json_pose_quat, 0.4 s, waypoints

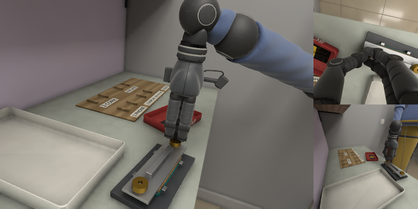R 789 -96 76, 1 -1 -100, 34 94 0, 0, tips 0 -6 175, 15 4 176, -15 4 177. Base. Camera 919 308 318, -16 -91 -39, -99 13 11
{"arm": {"position": [0.789, -0.096, 0.076], "rotation": [0.007, 0.173, 0.985, -0.004], "gripper": 0.000, "thumb": [0.000, -0.006, 0.175], "index": [0.015, 0.004, 0.176], "middle": [-0.015, 0.004, 0.177]}, "base": [0.000, 0.000, 0.000]}

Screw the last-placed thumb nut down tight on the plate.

{"arm": {"position": [0.785, -0.093, 0.067], "rotation": [0.005, 0.555, 0.832, 0.003], "thumb": [0.000, 0.005, 0.170], "index": [0.015, -0.004, 0.173], "middle": [-0.015, -0.004, 0.174]}, "base": [-0.001, 0.000, 0.001]}
